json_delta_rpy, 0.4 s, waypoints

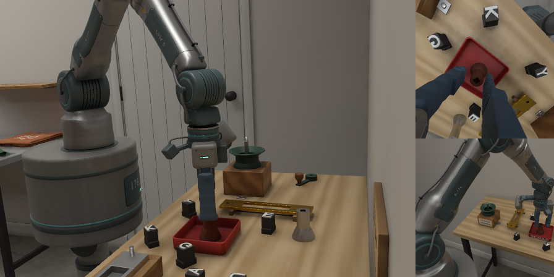R 449 -393 943, 0 1 -100, -14 99 1, 38. Camera 571 -1199 1255, -14 97 -20, 99 13 -6

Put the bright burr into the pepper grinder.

{"arm": {"position": {"x": 35.1, "y": 2.5, "z": 41.9}, "rotation": {"roll": -0.3, "pitch": 0.1, "yaw": -3.0}, "grip": 0.47}}
